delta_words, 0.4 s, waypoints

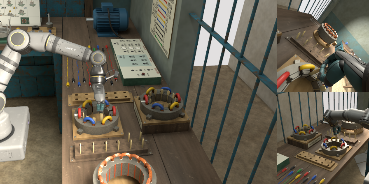R -100 733 998, 1 100 0, 9 0 -100, 0, tips 14 34 90, 16 42 90, 5 37 57. Base. Camera 1637, 4 53 85, 100 -7 0

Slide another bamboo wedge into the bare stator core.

R left 1 down 16 away 1 tipaway 0t504521485i504482486m500500498 B500500500
